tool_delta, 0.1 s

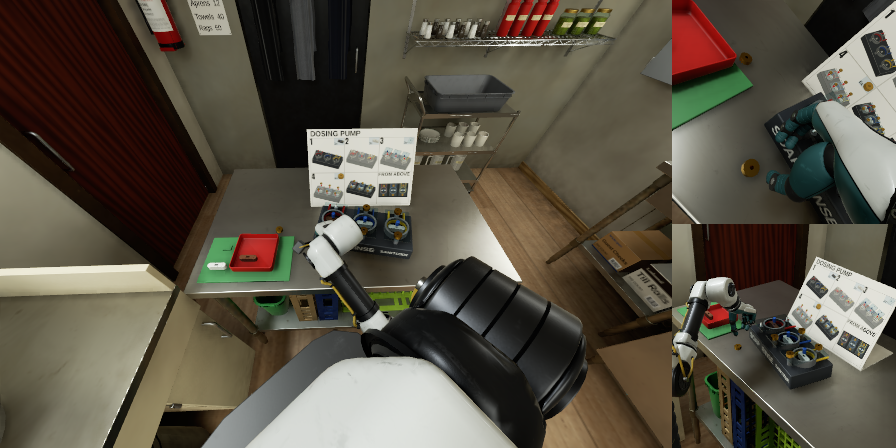R -35 597 399, -1 100 0, -35 0 94, 36, tips 15 21 124, 24 72 125, 6 72 125, -10 40 62, -22 40 55. Base. Head -40 50. Camera 683, 0 77 64, 100 0 0

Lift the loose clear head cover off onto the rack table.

R488523456500499538501t500500500i500500500m500500500r500500502l500499505 B500500500
